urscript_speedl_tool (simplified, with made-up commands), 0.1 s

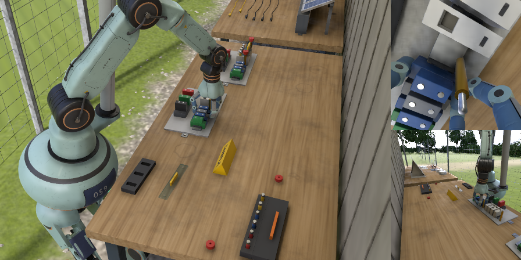R 57 907 1305, -1 100 0, 95 1 -32, 34, tips 0 -59 145, 3 6 144, -6 6 144. Base. Camera 935, 0 60 80, 100 0 0

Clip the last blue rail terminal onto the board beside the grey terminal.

speedl(in_tool([0.000, 0.000, 0.000, 0.00, 0.00, 0.00]), a=5)
rq_move(202)
set_thumb([0.000, -0.223, 0.052])
set_index([0.214, 0.121, 0.178])
set_middle([-0.205, 0.120, 0.175])
set_base([0.000, 0.000, 0.00])
